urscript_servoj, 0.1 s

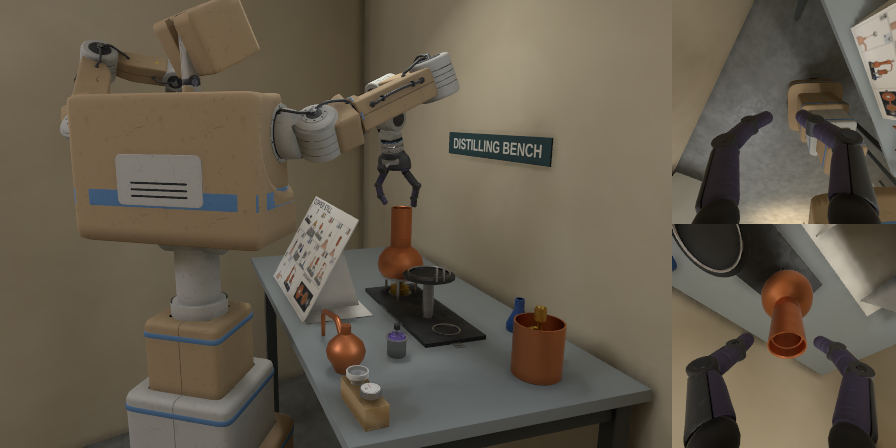R joints 130 50 -122 110 -76 6 73, 432 -381 292, 26 -8 -96, 29 96 0, 71, tips 0 -44 146, 0 43 147. L joints 137 29 -126 98 -75 37 -118, 409 279 350, 0 0 -100, 0 -100 0, 26, tips 0 22 146, 0 -21 147. Torso joints 497. Base. Camera -976 -610 525, 94 27 -21, 28 -96 -1
servoj([2.2627, 0.8807, -2.1236, 1.9268, -1.3323, 0.1076, 1.2757]) # right
rq_move(112) # right
set_thumb([0.000, -0.044, 0.146]) # right
set_index([0.000, 0.043, 0.147]) # right
servoj([2.3901, 0.5051, -2.1906, 1.7046, -1.3023, 0.6430, -2.0658]) # left
rq_move(202) # left
set_thumb([0.000, 0.022, 0.146]) # left
set_index([0.000, -0.021, 0.147]) # left
set_torso([0.497])
set_base([0.000, 0.000, 0.0000])

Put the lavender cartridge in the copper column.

servoj([2.2681, 0.8876, -2.1222, 1.9391, -1.3351, 0.1054, 1.2813]) # right
rq_move(111) # right
set_index([0.000, 0.044, 0.147]) # right
servoj([2.3951, 0.5107, -2.1866, 1.7173, -1.3035, 0.6405, -2.0589]) # left
set_index([0.000, -0.020, 0.147]) # left
set_base([-0.028, 0.005, -0.0712])
